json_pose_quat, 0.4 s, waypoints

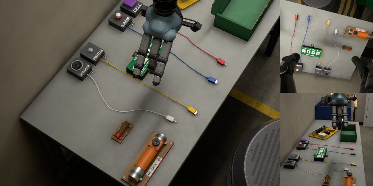R 620 158 318, 0 0 -100, 0 100 0, 143, tips 0 -84 176, 30 124 158, 0 81 179, -30 124 158. Camera 338 886 1456, 22 -43 -88, -91 -41 -3
{"arm": {"position": [0.620, 0.158, 0.318], "rotation": [0.000, 0.000, -1.000, 0.000], "gripper": 0.143, "thumb": [0.000, -0.084, 0.176], "index": [0.030, 0.124, 0.158], "middle": [0.000, 0.081, 0.179], "ring": [-0.030, 0.124, 0.158]}}

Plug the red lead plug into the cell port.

{"arm": {"position": [0.611, 0.143, 0.299], "gripper": 0.115, "thumb": [0.000, -0.072, 0.176], "index": [0.030, 0.125, 0.157], "middle": [0.000, 0.064, 0.178], "ring": [-0.030, 0.125, 0.157]}}
